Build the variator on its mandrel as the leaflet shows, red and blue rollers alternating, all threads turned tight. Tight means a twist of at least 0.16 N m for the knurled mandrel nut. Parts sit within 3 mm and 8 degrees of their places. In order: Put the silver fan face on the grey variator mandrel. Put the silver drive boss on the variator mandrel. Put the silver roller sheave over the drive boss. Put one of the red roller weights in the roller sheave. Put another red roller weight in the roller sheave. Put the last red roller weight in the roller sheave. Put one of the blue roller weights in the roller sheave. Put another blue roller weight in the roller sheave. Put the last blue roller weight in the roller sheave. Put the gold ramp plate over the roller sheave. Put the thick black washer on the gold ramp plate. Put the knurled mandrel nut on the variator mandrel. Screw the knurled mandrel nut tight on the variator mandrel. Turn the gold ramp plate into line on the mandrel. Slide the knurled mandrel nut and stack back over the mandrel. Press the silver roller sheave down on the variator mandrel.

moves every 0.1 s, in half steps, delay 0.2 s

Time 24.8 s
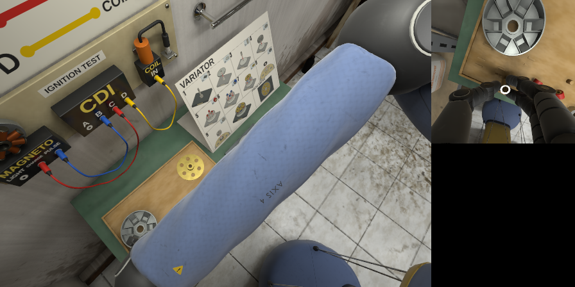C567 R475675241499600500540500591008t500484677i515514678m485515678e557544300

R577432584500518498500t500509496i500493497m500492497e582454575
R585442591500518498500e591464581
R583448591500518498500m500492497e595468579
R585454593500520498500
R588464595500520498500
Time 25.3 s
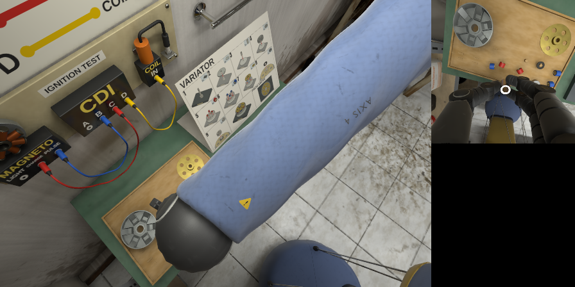C567 R492655260499600500554500584007t500485676i515514678m485515678e577531318

R590476599500518498500
R592486599500518496500e602498566
R592496601500520496500e604502562
R590504599502518498500e606510560
R590510597502516498500e605518556
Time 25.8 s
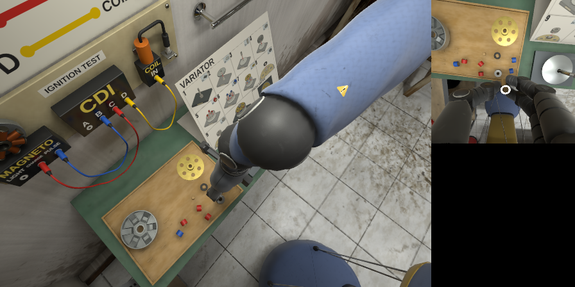C567 R516647286499600500568501573007t500485676i515514678m485515678e606527338

R585512591502514498500t500508497i500494498e601520548
R573512580502510498500t500507497m500493497e588518539
R560514565500506498500t500506498i500495499e572518530
R538508542i500495498
R523504525502500500500m500494498
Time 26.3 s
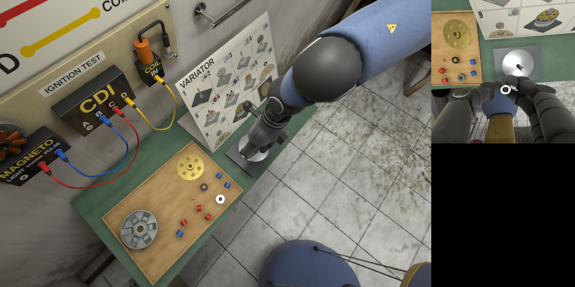C567 R540651312499600500578501563007t500485676i515514678m485515678e634530352

R511500509t500507497
hold
hold
hold
hold
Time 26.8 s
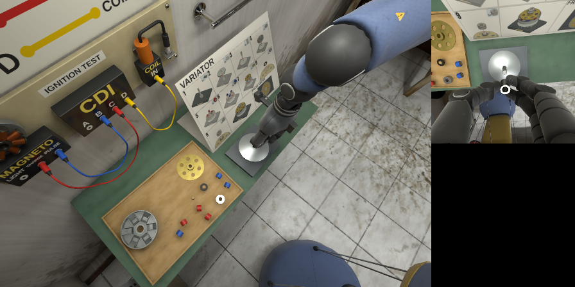C567 R546652319499600500578501562008t500484676i515514678m485515678e642532355

R490500509502500498500
R481504517
R481508517502500498500
R491510511
R496506502
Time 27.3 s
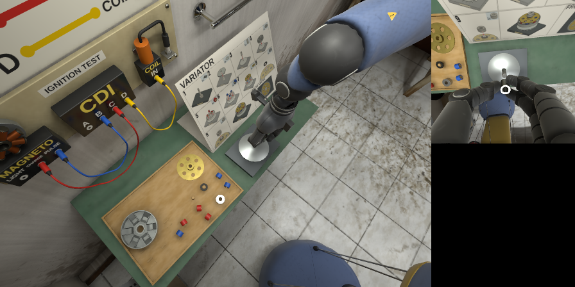C567 R544653321501600500578499562008t500485676i515514678m485515678e640532355

hold
hold
hold
hold
hold
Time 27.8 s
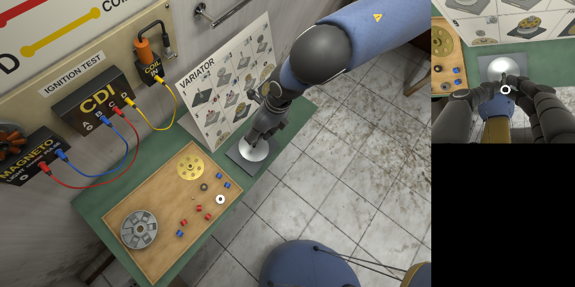C567 R542655322501600501578499562008t500485676i515514678m485515678e638533355

R500498496
R500500496
R500504496
R500508498
R500508498
R500506498
hold
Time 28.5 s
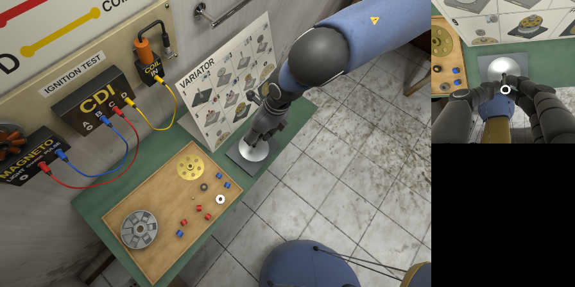C567 R542656322501600501578498562008t500485676i515514678m485515678e637534355

hold
hold
hold
R500512498
R500528498
R500538496e490522507
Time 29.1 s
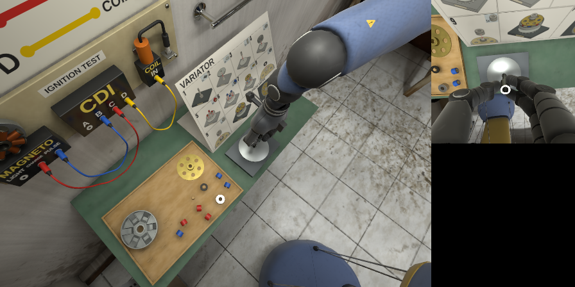C567 R542658322501600501578499562008t500485676i515514678m485515678e637535355

R500540496e490522507
R500538496e490526507
R500532498e492524506
R500524498
R500514498
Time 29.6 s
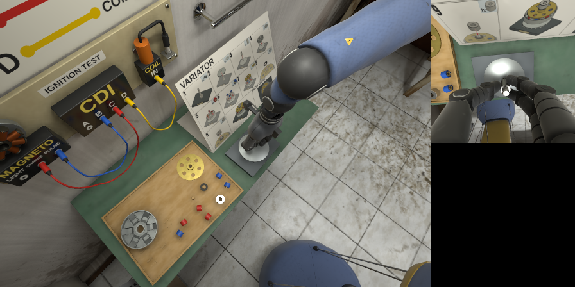C567 R542668322501600501578498562008t500485676i515514678m485515678e634540356

R500506496
hold
Rm500492497
Rt500508497i500494498
Rt500506498i500495499m500493498
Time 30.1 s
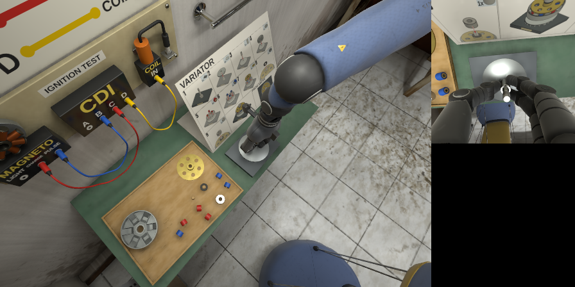C567 R542672322501600501578498562007t500485676i515514678m485515678e633542357

Rt500502499i500498499m500498499
Rt500499500i500501500m500501500
Rt500498500i500502500m500502500
Rt500496500i500503500m500503500
R502498498t500495500i500504500m500504500
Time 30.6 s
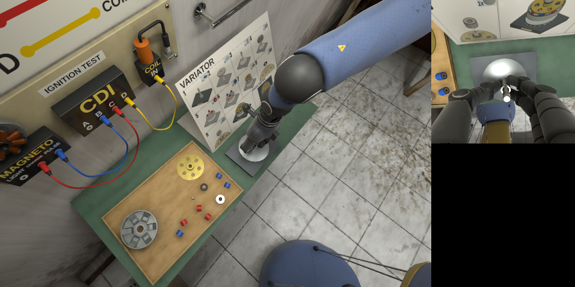C567 R542672322501600501578498562010t500484676i515516678m485516678e633542357

Rt500494500i500507500m500506500
hold
Rt500497500i500503500m500503500
hold
hold
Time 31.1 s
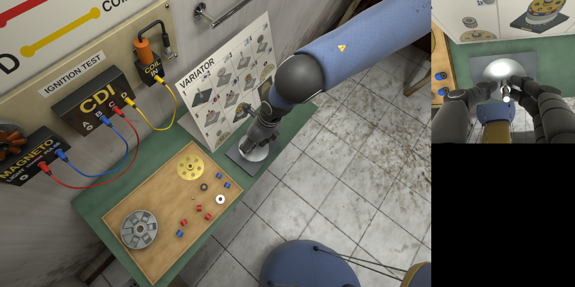C567 R542672322501600501578498562023t500477676i515523678m485523678e633542357

hold
R500476498t500491500i500508500m500508500
R500448496t500483500i500517500m500516500
R498418494504496506500t500476500i500524500m500524500
R491404486509488514500t500474500i500527500m500527500e535450490
R462426464515478525500t500473500i500528500m500528500e515460487
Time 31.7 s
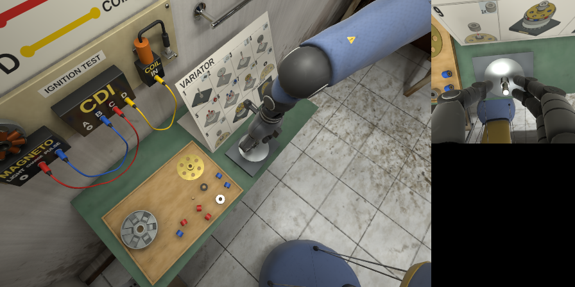C567 R542665322500600501578499563046t500465677i515533678m485533679e635540357

R430464440522470535500t500476500i500528500m500528500e485480487
R412488427524466539500t500482500m500519499
R405492419526462541500t500488500
R403496417524460541500e447516491
R401500418522460539500e446526493
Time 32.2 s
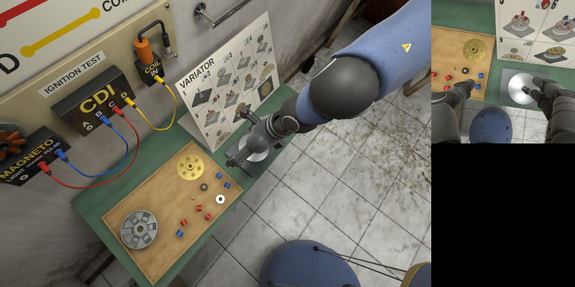C567 R526651310471595515560505580120t500429677i515571679m485571679e635531353

R397504416520458535500t500500499e444542497
R395508414518454529500e446554501
R395514418513452521500e448558501
R395518418511450515500e448558499
R393522418509450510500e444558493
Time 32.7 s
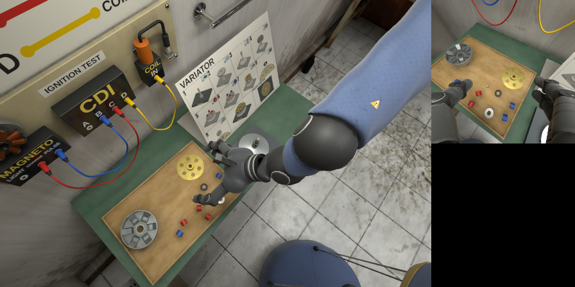C567 R498652289440579514523500597125t500426676i515573679m485573678e618536349

R391526420508448504500e435554484
R393530422506448498500t500500501e428546474
R395530424506448494500e422534462
R410526433506456492500e423532458
R427522444504464494500e434526460
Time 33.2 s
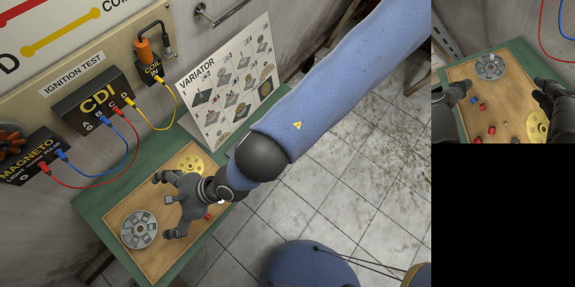C567 R469659268437577491477493597125t500426676i515573679m485573678e599547343

R450516461502476496500
R471508478502484498500
R487502487500492500500
hold
hold
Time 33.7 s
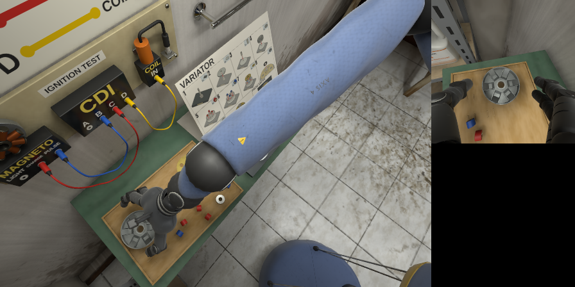C567 R455664257446581478453492588125t500426677i515573678m485573678e584550333

hold
hold
hold
R492518494
R483538491
R479554487
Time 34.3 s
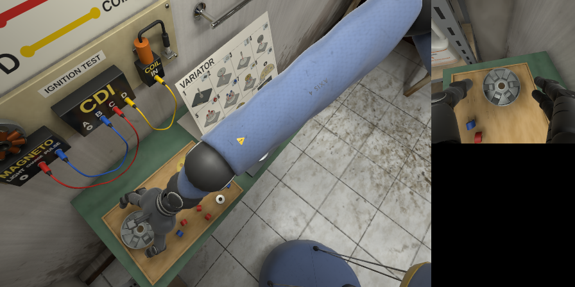C567 R454664257445581478453492588125t500426677i515573678m485573678e583551333

R481558487
R487548491
R494530494
hold
hold
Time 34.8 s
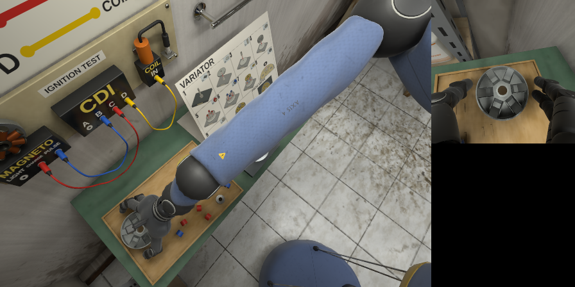C567 R450677255446581478453492588125t500426677i515573678m485573678e577560331

R500498498
hold
hold
hold
Rt500507500m500483502
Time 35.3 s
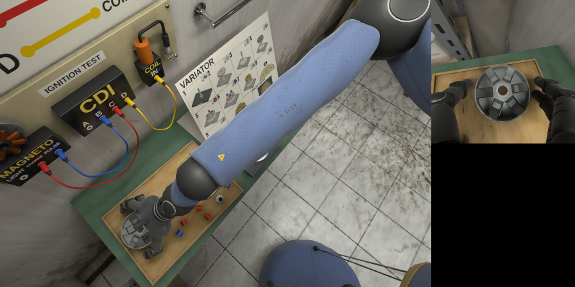C567 R449679255445581478453492588125t500426677i515573678m485573678e577562330

hold
Rt500507500m500485501
Rt500506500m500488500
Rt500506500m500487500
Rt500507500m500485500
Rt500508500
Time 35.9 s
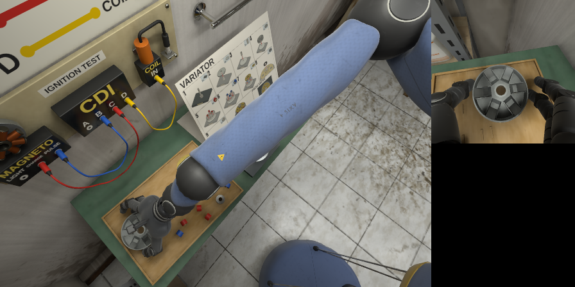C567 R449679255445581478453492588112t500432677i515573678m485559679e577562330

Rt500510500
Rt500512500
Rt500514501
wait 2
R500476498
R504450500500504500500
R523424513500520500500
R550416527500538500500
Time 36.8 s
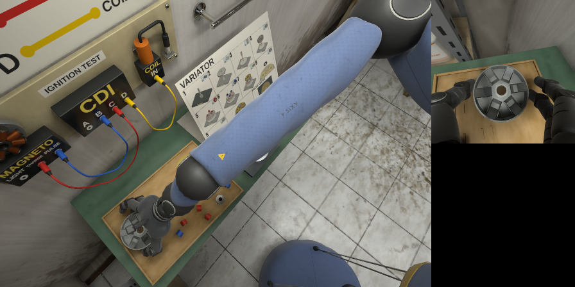C567 R449676255445581478453492588110t500434677i515573678m485560680e577561330

R573422546500546500500e547438519
R590438559500548498500e555440523
R598448569502548498500e557444523
R600450568502548498500e553446517
R600454568502550498500e549446511
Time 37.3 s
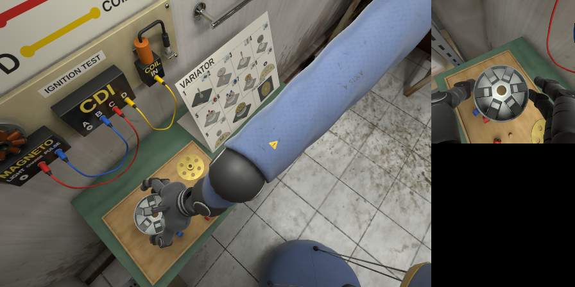C567 R467658267441581498488493599110t500434677i515573678m485560680e588545335

R602460570500550498500e544448503
R602470570502550498500e540450502
R604476574502550498500e536454498
R604488572502550498500e530464498
R607494576502552498500e528468498
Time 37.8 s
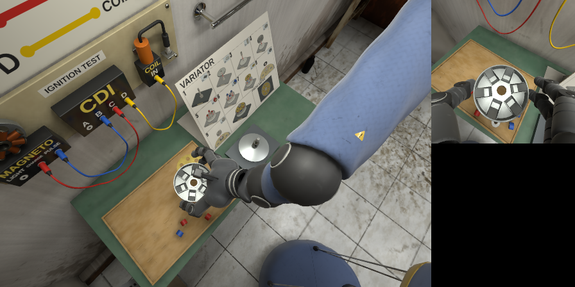C567 R494648287446580524532493595110t500434677i515573678m485560680e602531339

R607502576502550498500e526474501
R604506574502548496500e524482503
R602510572502544496500e525462491
R600512570502538498500e534458492
R588510561502526498500e543480510
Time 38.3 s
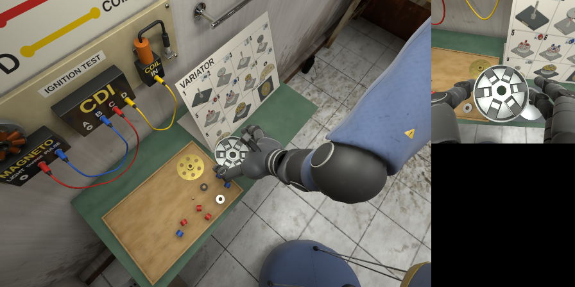C567 R520648306460581543566493574110t500434677i515573678m485560680e612523339

R571512550502516498500e548504525
R550510535e540512526
R529504518e527510518
R512500505e513506509
hold
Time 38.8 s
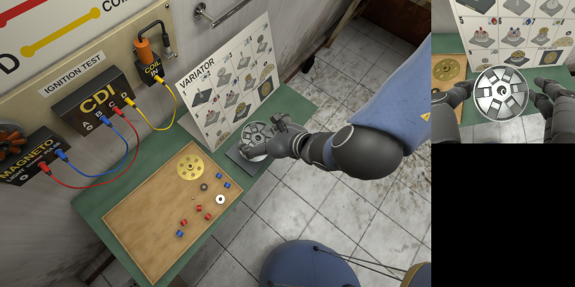C567 R541652321469581551580493559110t500434677i515573678m485560680e623518342

R500496496500500498500
hold
hold
hold
hold
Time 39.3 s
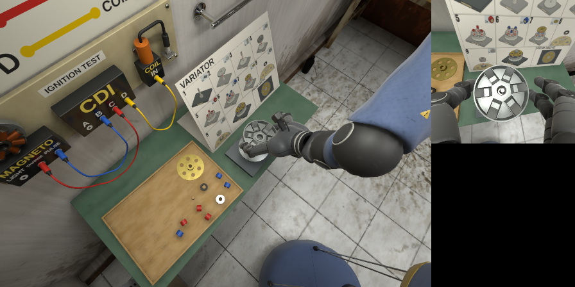C567 R543652322471581551580492559110t500434677i515573678m485560680e624519343

R502506502502500502500
R504516506506500502500
R504524504
R500526498
R500522498
R502516498
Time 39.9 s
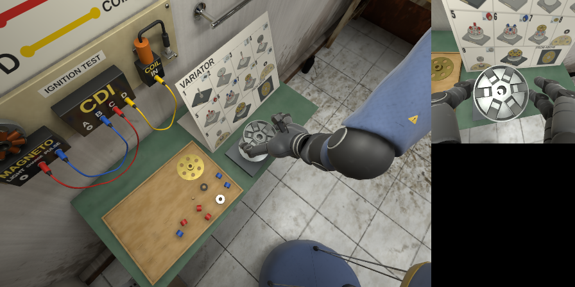C567 R543656323470579553580491559110t500434677i515573678m485560680e622521343

R502506496
hold
R500496496
hold
hold
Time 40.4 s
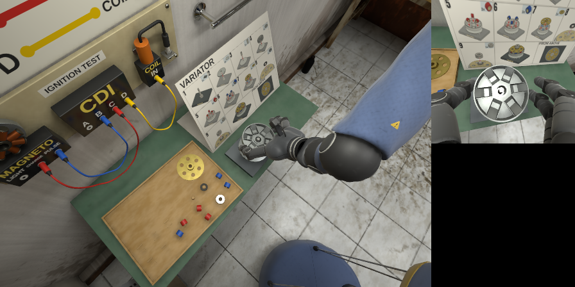C567 R543660323470579553580491559110t500434677i515573678m485560680e619524344

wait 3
R500496498500498502500
R500498498
R502502496
R502504496
R500506496
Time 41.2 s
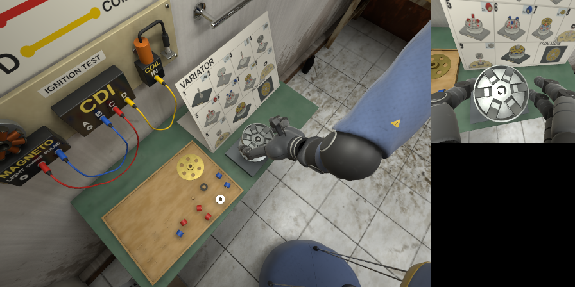C567 R543661324469579553580492560110t500434677i515573678m485560680e620525345

R500506496
R500504496e494506498
R500504498
R500504498
R502504498
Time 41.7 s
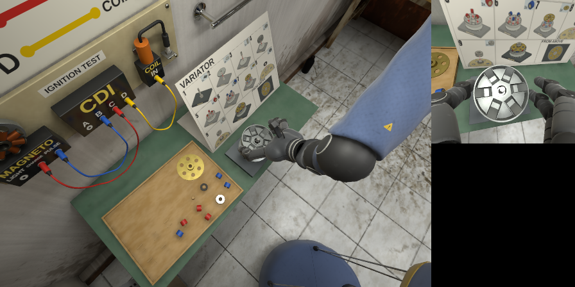C567 R543663324469579553580492559110t500434677i515573678m485560680e618526345

hold
hold
R502494496
hold
hold
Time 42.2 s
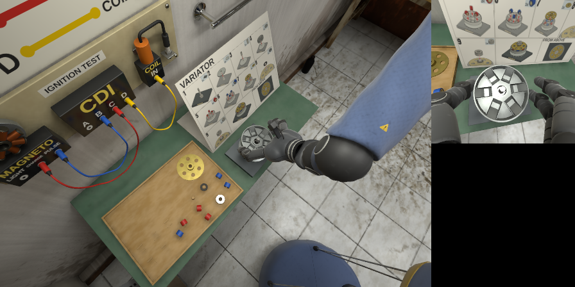C567 R543664324469579553580492560110t500434677i515573678m485560680e618527345

R500508498
R500520498
R500524496
R500520496
R502514496
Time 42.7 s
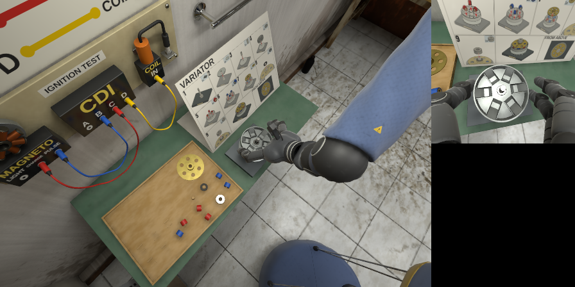C567 R543667324469579553580492559110t500434677i515573678m485560680e617529345

R502508496
R500502496
hold
hold
R500502498t500501500m500492500
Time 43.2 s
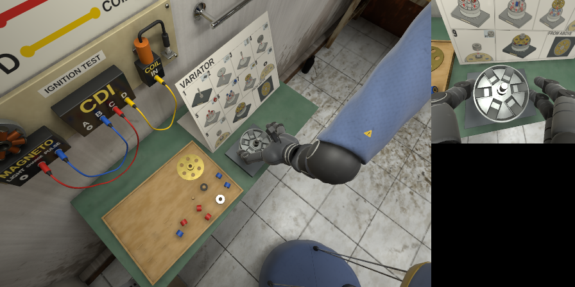C567 R543671324469579553580492560110t500434677i515573678m485560680e615532346

Rt500500501m500500501
Rt500499500i500502500m500501500
Rt500498500i500503500m500503500
Ri500501500
Rt500499500i500497500
Rt500497500i500495500m500504500
Rm500506499
Rm500506499
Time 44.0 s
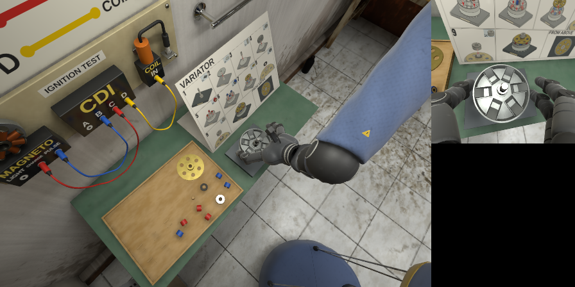C567 R543671324469579553580492560115t500431677i515574679m485563680e615533346

hold
Rt500499500
R502484496t500509500i500493500m500493500
R502464496t500513500i500489500m500490500
R491442484502498502500i500489500m500490500e518462491
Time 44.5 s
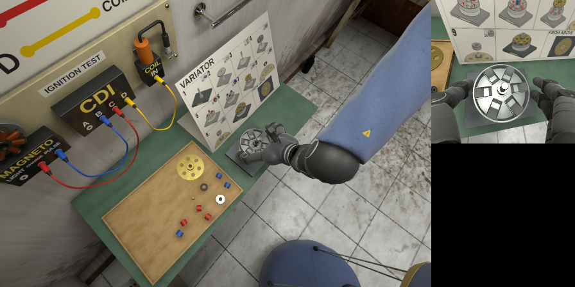C567 R543671324469579553580492560119t500429677i515570678m485569679e615533346

R474428463502490506500t500495500i500489500m500499500e513454483
R450438437500486508500i500489500m500505500e489464475
R429468412498488506500i500489500e442484463
R418494401496494502500i500489499m500503499e403498443
R414506397494500498500i500488500m500502500e390502430
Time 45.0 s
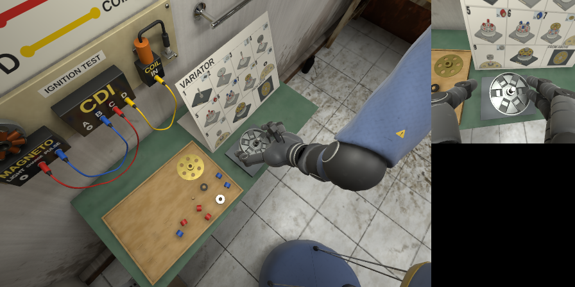C567 R537657316463577551576494564103t500433677i515555678m485562679e615523341

R414510393492508492500i500488500m500501500e385506420
R414514393489516489500i500488500m500501500e385516414
R414518397489524483500i500488500m500501500e387526410
R416524401487530477500i500488500e389540408
R423526408487532477500i500488500e402532405
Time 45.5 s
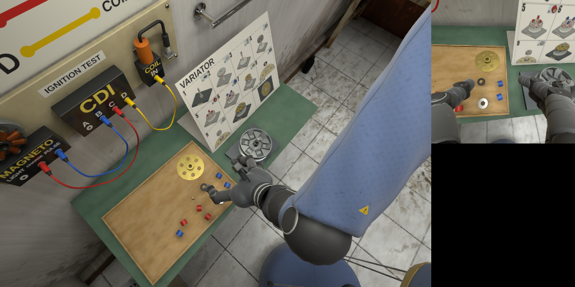C567 R514659289468582548579495562100t500430677i515538678m485566678e585522320

R436524424487532477500t500511500i500498499m500498500e418508393
R455516444489524483500t500522499i500494497m500489500e445492407
R470508464493516490500t500513500i500495500m500494500e466494436
R485504481496508494500t500513500i500497501m500489500e482502469
R496500494498502498500t500512500i500498502m500489500
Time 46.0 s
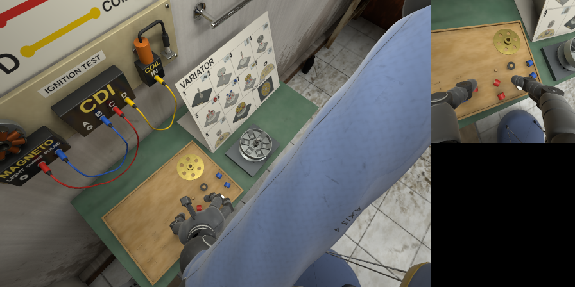C567 R496666268499590543591483539083t500440677i515526677m485564678e561526292

Rt500512500m500489500
Rt500512500i500498500m500489500
Rt500512500m500488500
Rt500512500m500488500
Rt500513500m500488500
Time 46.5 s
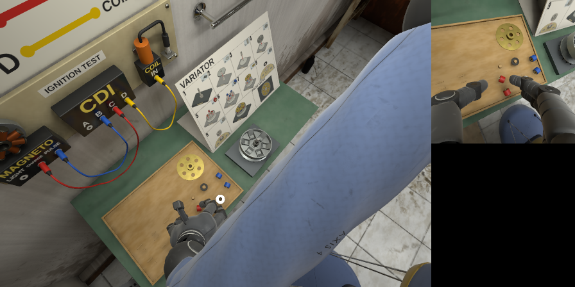C567 R494667265502591541591481536054t500459677i515521678m485548679e558526288

Rt500512500m500487500
Rt500506500m500487500
Rt500504500m500487500
Rt500508497i500494498m500495498
R500502500t500501500i500500499m500499500
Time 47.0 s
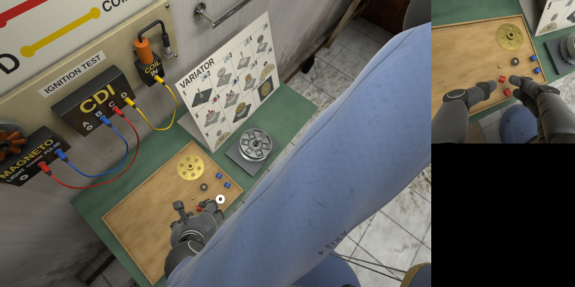C567 R494667265502591541591482536026t500477677i515521678m485530679e558526288

R499514510i500501500m500497500
R499528520500502500500
R497542526
R499548524
R501538512
